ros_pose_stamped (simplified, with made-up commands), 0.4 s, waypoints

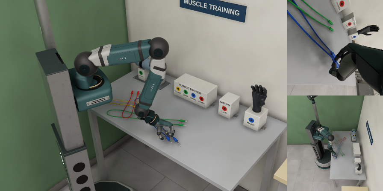R 383 -180 27, -1 -38 -93, 100 -3 0, 2, tips 18 34 106, 19 58 108, 6 44 66. Base. Camera -254 -1352 1228, 33 76 -56, 90 -44 -6
pose: {position: {x: 0.3826, y: -0.1802, z: 0.0274}, orientation: {x: 0.703, y: 0.684, z: -0.138, w: 0.133}}
gripper: {position: 0.0016}
thumb: {thumb_x: 0.0178, thumb_y: 0.0345, thumb_z: 0.1056}
index: {index_x: 0.0186, index_y: 0.0580, index_z: 0.1076}
middle: {middle_x: 0.0063, middle_y: 0.0441, middle_z: 0.0659}
base: {forward: 0.0000, left: 0.0000, turn_left: 0.000}

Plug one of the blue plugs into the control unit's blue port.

pose: {position: {x: 0.4155, y: -0.1492, z: 0.0597}, orientation: {x: 0.575, y: 0.781, z: -0.195, w: 0.144}}
gripper: {position: 0.0004}
thumb: {thumb_x: 0.0180, thumb_y: 0.0376, thumb_z: 0.1043}
index: {index_x: 0.0194, index_y: 0.0539, index_z: 0.1055}
middle: {middle_x: 0.0063, middle_y: 0.0452, middle_z: 0.0626}
base: {forward: 0.0001, left: 0.0000, turn_left: 0.000}
